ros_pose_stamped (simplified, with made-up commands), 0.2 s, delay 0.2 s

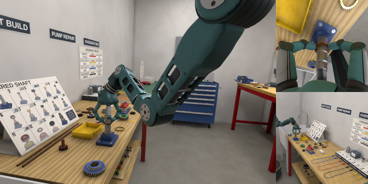R 568 -76 89, -3 4 -100, -88 -48 1, 37, tips 0 -27 137, 24 14 136, -23 14 137. Base. Camera -26 355 381, 67 -71 -19, -72 -69 4
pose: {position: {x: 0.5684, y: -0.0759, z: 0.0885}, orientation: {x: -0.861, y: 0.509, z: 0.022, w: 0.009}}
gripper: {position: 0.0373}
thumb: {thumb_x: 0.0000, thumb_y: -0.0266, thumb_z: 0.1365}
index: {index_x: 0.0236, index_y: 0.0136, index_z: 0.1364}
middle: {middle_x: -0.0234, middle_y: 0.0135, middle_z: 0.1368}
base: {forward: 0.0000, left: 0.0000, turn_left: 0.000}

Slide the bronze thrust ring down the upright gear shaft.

pose: {position: {x: 0.5689, y: -0.0758, z: 0.0735}, orientation: {x: -0.861, y: 0.509, z: 0.021, w: 0.009}}
gripper: {position: 0.0228}
thumb: {thumb_x: 0.0000, thumb_y: -0.0207, thumb_z: 0.1334}
index: {index_x: 0.0135, index_y: 0.0106, index_z: 0.1317}
middle: {middle_x: -0.0125, middle_y: 0.0096, middle_z: 0.1307}
